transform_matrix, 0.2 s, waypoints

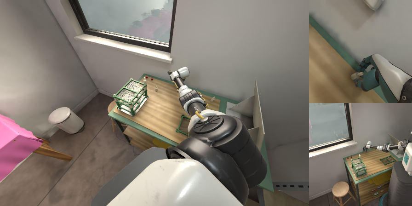R 471 -693 59, 0 0 -100, 59 -80 0, 28, tips 15 26 124, 23 68 125, 7 69 125, -10 41 66, -21 39 59. Base. Head -40 52. Camera 53 -55 705, 47 -40 -79, -64 -77 0
matrix: 0.805 0.594 0.001 0.471 0.594 -0.805 0.000 -0.693 0.001 0.001 -1.000 0.059; gripper: 0.028; thumb: 0.015 0.026 0.124; index: 0.023 0.068 0.125; middle: 0.007 0.069 0.125; ring: -0.010 0.041 0.066; little: -0.021 0.039 0.059
base: 0.000 0.000 0.000
head: -0.699 0.899

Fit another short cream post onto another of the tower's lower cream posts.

matrix: 0.805 0.594 0.002 0.471 0.594 -0.805 -0.003 -0.692 0.000 0.004 -1.000 0.042; gripper: 0.021; thumb: 0.015 0.029 0.124; index: 0.024 0.064 0.125; middle: 0.007 0.064 0.125; ring: -0.010 0.041 0.065
